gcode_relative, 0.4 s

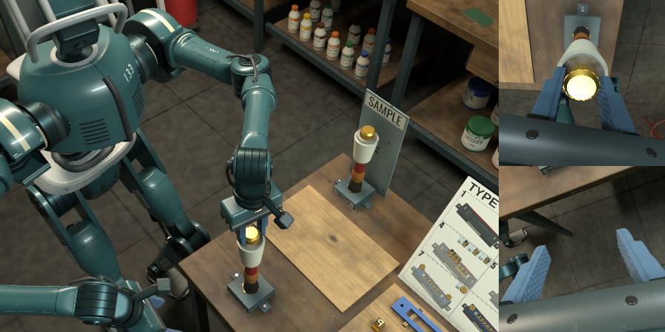R 503 -238 158, 16 48 -86, 95 -31 0, 72. L 541 -23 243, 0 -1 -100, -35 -93 1, 35. Base. Camera 930 -503 1168, -41 50 -76, 77 63 0

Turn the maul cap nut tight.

T2 G91 G1 X0.2 Y0.5 Z-0.2 A0.3 B-0.6 C-51.6 S0.7
